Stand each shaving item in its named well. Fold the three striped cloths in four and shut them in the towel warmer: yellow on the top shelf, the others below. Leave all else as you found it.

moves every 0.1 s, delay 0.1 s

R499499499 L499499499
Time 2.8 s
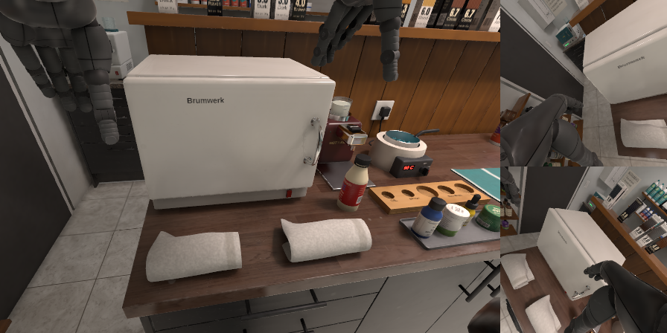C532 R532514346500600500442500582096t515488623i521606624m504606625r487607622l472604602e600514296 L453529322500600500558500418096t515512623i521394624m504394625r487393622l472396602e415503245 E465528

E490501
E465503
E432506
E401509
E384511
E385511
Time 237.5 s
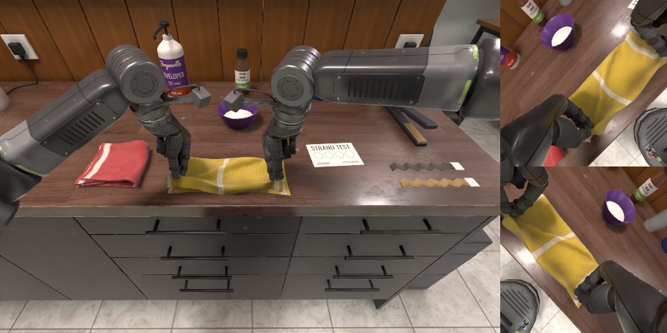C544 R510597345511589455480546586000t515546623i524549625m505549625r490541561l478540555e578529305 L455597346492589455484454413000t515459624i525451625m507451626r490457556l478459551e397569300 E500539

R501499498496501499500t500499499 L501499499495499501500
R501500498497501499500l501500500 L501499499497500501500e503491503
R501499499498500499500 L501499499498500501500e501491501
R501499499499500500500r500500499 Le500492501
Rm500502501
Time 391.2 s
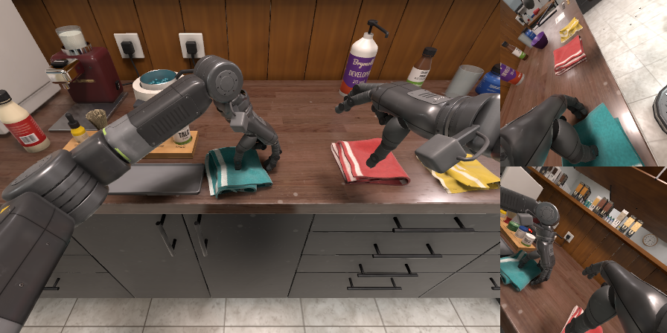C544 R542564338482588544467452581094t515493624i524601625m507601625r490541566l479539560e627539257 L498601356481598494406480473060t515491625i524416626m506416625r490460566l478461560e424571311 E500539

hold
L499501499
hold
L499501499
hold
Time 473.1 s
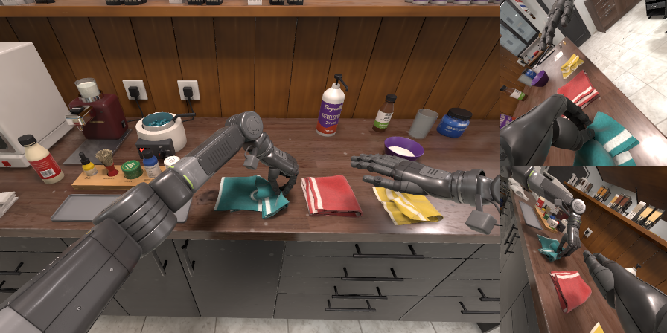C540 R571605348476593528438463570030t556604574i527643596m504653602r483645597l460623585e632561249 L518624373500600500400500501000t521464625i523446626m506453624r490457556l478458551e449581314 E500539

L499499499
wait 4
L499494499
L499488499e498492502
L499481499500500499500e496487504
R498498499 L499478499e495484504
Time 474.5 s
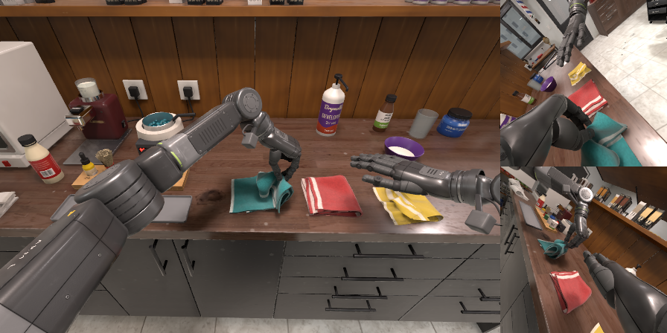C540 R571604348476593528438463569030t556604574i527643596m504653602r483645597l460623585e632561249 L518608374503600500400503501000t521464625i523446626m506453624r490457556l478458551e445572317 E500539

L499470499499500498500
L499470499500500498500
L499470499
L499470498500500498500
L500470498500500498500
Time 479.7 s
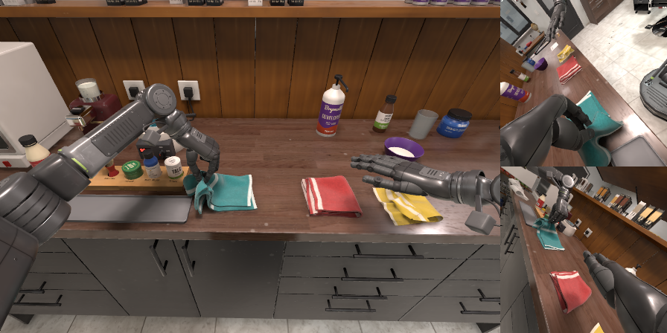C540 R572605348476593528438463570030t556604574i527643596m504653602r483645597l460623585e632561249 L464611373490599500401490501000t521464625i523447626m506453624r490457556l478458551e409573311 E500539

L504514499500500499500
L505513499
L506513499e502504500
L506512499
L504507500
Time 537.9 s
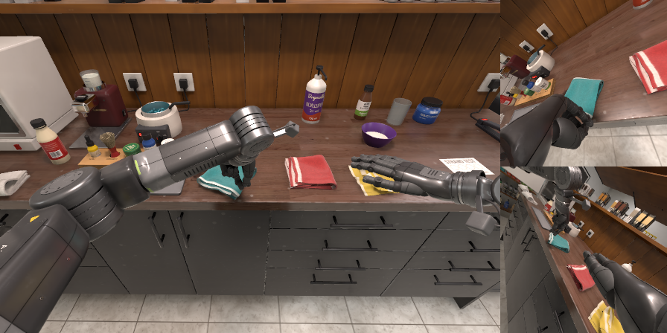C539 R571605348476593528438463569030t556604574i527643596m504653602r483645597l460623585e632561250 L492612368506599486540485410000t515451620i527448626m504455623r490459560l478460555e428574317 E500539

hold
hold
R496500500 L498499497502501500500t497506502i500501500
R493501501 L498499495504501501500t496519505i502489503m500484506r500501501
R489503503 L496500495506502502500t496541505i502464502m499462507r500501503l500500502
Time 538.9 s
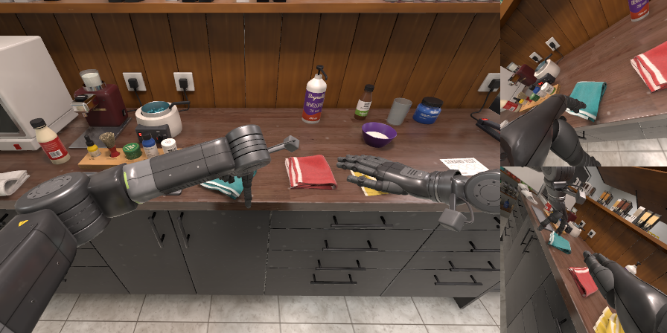C540 R564608352475593527438463570030t556604574i527643596m504653602r483645597l460623585e631563255 L489613365502600501536501407096t512513622i526399626m503396627r490460566l478461558e423576315 E500539

R483505506 L494501492509503503500i499496498m501499499l501500501
R484505507 L494500492509503502500m501500500
R483505507 L494501491510503503500i499496499m501500500
R483505507 L493501492510503503500
R483505506500501499500 L494501492509503503500t501499501m501500500
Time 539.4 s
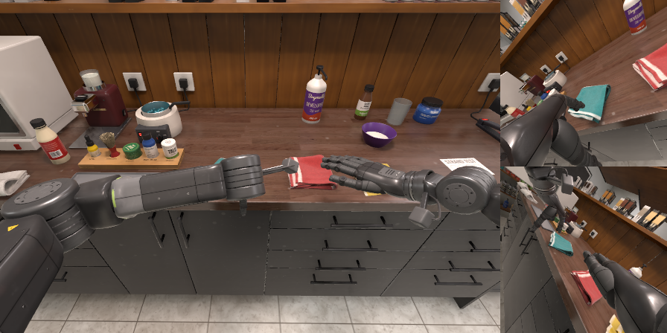C540 R556611355476593527438463570030t556604574i527643596m504653602r483645597l460623585e628566263 L487614362497598519530519407096t514514622i524396625m505394626r490460566l479461559e418577313 E500539

R483506506 L494501492509503502500
R483505506500500500500 L494501492510503502500e492499498
R484506507 L494501492510503503500
R483505507500500500500 L494501492510503503500
R483505507 L494501492509503503500
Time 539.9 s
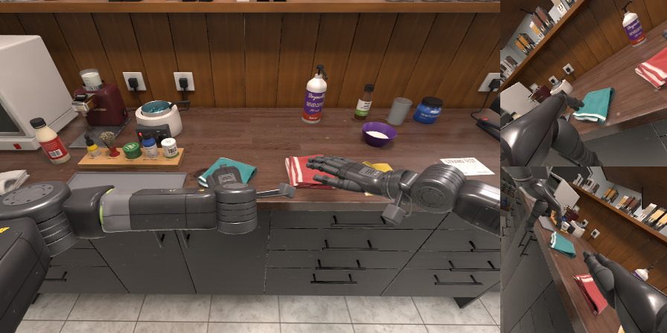C540 R548615359476593527438464570030t556604574i527643596m504653602r483645597l460623585e625569270 L484615359494593536524536410096t515513623i524394624m506394626r490460566l479461559e414577312 E500539

R483505506 L494502492509503503500
R483505506e492503514 L493501492509503503500
R483505506 L494502492510503502500
R484505507 L494501492510503502500
R484506507 L494502492510503503500
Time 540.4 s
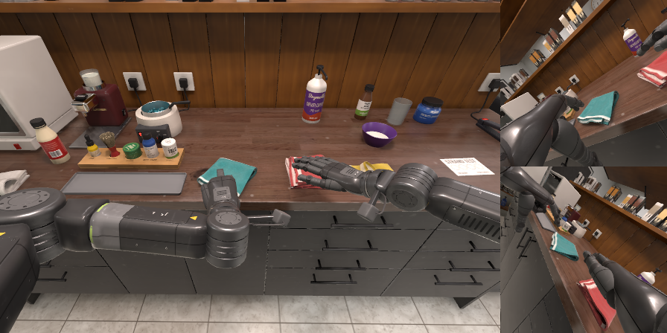C540 R540618363476593527438464570030t556604574i527643596m504653602r483645597l460623585e621571278 L481616356492586551517552416096t515512623i524394624m506394626r490460566l479461559e410579310 E500539

R483505507 L493502493509503503500
R483505506 L494503493510503502500
R484505506 L495503494510503502500
R483505506500500499500 L496505495510503502500
R483505507 L496507497510502501500e500504498
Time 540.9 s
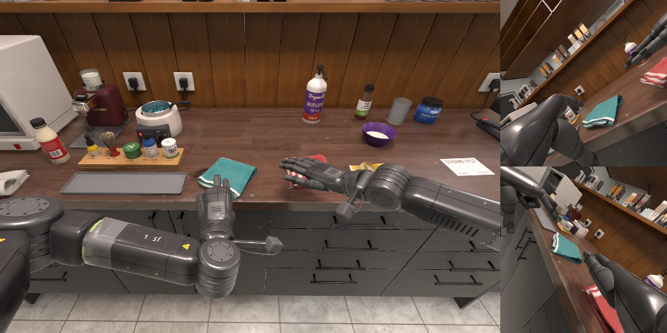C540 R532621367476593527439464570030t556604574i527643596m504653602r483645597l460623585e616575284 L479617354492575565510566425096t515512623i524394624m506394626r490460566l479461559e408581308 E500539

R483506507 L497508498510502500500
R484506507500501500500 L498508499511502501500
R484506506 L498509499510502501500
R484506506 L498508499510502500500
R484506506 L498508498510502500500
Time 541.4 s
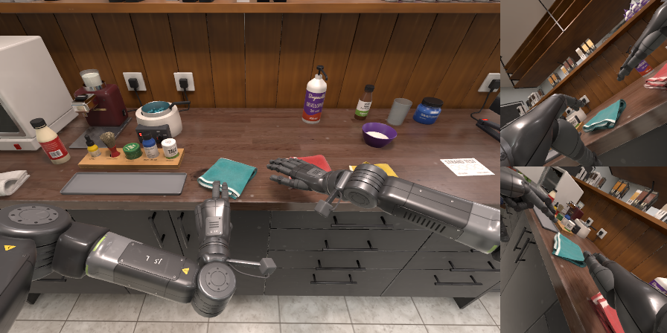C540 R524625371477594526439465571030t556604574i527643596m504653602r483645597l460623585e610579290 L478621354493562578506578438096t515512623i524394624m506394626r490460566l479461559e408585307 E500539

R484506506501501500500 L498508498511501501500e499519492
R484506506 L498508499511502501500e497523488
R484507506500501500500 L497509499510502500500e496523486
R484506506500501500500 L497508499511502500500e497520487
R484507506 L497509499511502501500e498521486
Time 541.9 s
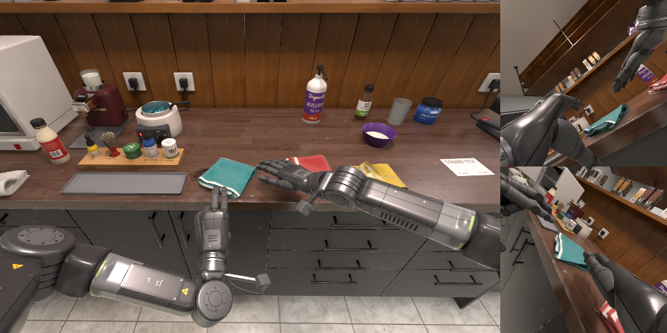C540 R516629375477594527440465572030t556604574i527643596m504653602r483645597l460623585e603584295 L477625354495547588504588453096t515512623i524394624m506394626r490460566l479461559e408594303 E500539

R484507506 L497508499511502501500e498520486
R484507506500501500500 L497508499510502500500e499519487
R484507507 L498509499510502500500e502516490
R484506506501501500500 L498508499510502500500e503515490
R485505506501501500500 L499508499511502501500e504515490
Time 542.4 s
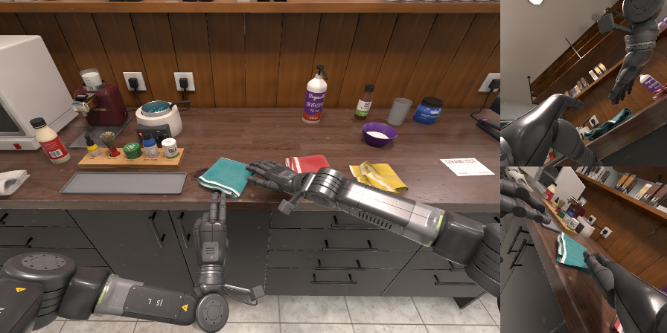C540 R508633378478594527441465573030t556604574i527643596m504653602r483645597l460623585e595588299 L477629354498530595502595470096t515512623i524394624m506394626r490460566l479461559e407603296 E500539

R485507506 L498509499510502501500e505513491
R486506505500501500500 L498507500509501501500e505511494
R488505504 L498505500508501500500e504509494
R492503503 L499504499506501500500e503509494
R495500502 L500502499504501500500e502506494
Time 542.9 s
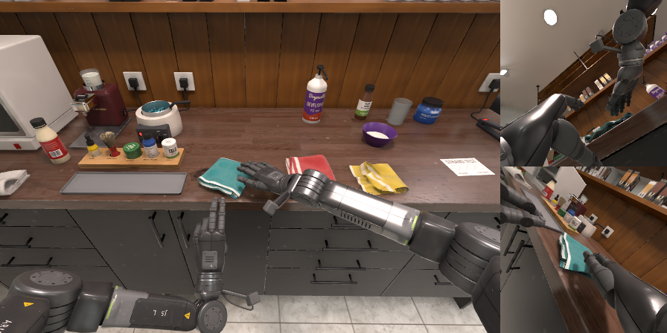C540 R501637381478594527442465573030t556604574i527643596m504653602r483645597l460623585e588591302 L476633354500514599500599486096t515512623i524394624m506394626r490460566l479461559e409610292 E500539

R498500500 L500501499e501504496
hold
hold
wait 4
R501499499
hold
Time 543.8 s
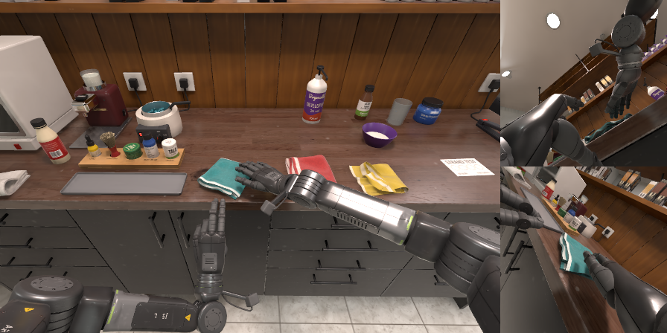C540 R501637382478594527442465573030t556604574i527643596m504653602r483645597l460623585e587592302 L476633355501512599500599488096t515512623i524394624m506394626r490460566l479461559e410611290 E500539

hold
hold
R499503500500501500500
R497506500
R496509499
R496509499
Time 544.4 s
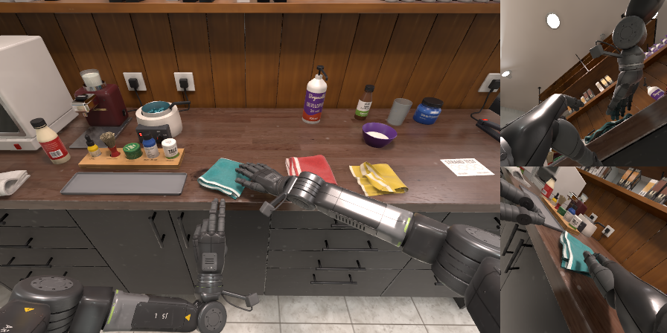C540 R500639382478594528443465574030t556604574i527643596m504653602r483645597l460623585e586593302 L476633355501512599500599488096t515512623i524394624m506394626r490460566l479461559e410611291 E500539

R496510499
R496508499
hold
R499501499
hold
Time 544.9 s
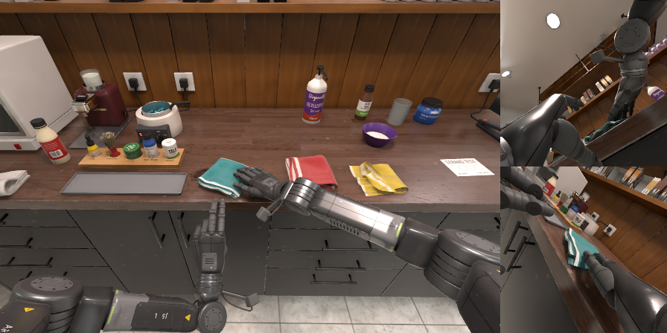C540 R499643382478594528443465574030t556604574i527643596m504653602r483645597l460623585e584596302 L476633355501512599500599488096t515512623i524394624m506394626r490460566l479461559e410611290 E500539

hold
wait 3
R500500499
hold
R500501499m500501500
hold
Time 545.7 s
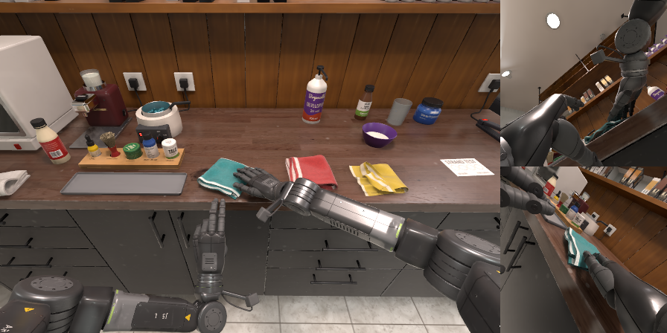C540 R499643382478594528443465574030t556604574i527643596m504653602r483645597l460623585e584596302 L476633355501512599500599488096t515512623i524394624m506394626r490460566l479461559e410611291 E500539

hold
R500500499i500500501m500500499
Rm500501499
Rr500499500
Ri500499500m500502498
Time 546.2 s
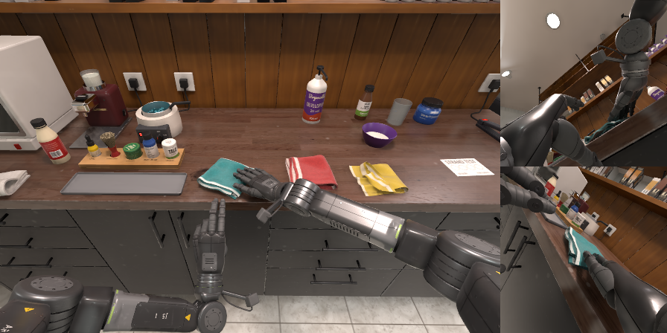C540 R499644382478593528443464574031t556604574i527644597m504654601r483645597l460623585e583596302 L476633355501512599500599488096t515512623i524394624m506394626r490460566l479461559e410611291 E500539

Ri500499500
Rm500500499r500499501
Rm500499501
Rm500497502
R500500498m500498502
R501500498500499499500m500498502
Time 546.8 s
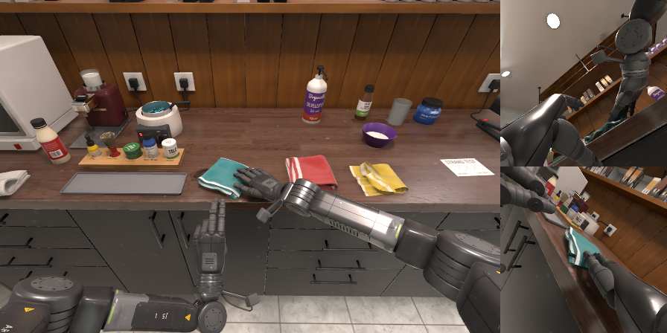C540 R499644382478594528443465574030t556604574i527644596m504655600r483645597l460623585e584596302 L476633355501512599500599488096t515512623i524394624m506394626r490460566l479461559e410611291 E500539

R501500498500498499500i500500501r499500501
R501499499500497500500
R501500498500497500500m500499502r500499502
R502500498500497500500i500499502
R501500498500497500500
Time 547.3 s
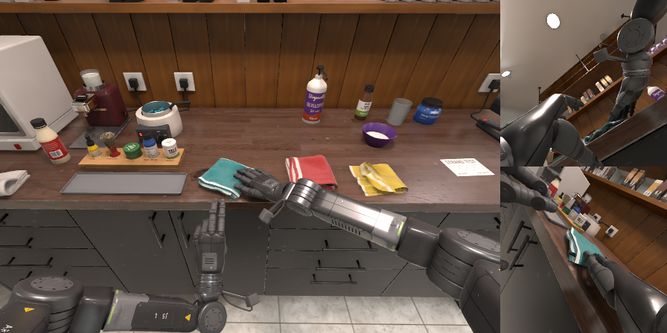C540 R499644382477593528440464572031t556604574i526644596m504654601r482645597l460623585e584595302 L476633355501512599500599488096t515512623i524394624m506394626r490460566l479461559e410611291 E500539

R502500498499496500500i501499501m501498502
R502500498499496499500i501499501m501498503
R502500498500496499500i501499500
R501500498500497500500i501499500
R501500498499497500500i501499500
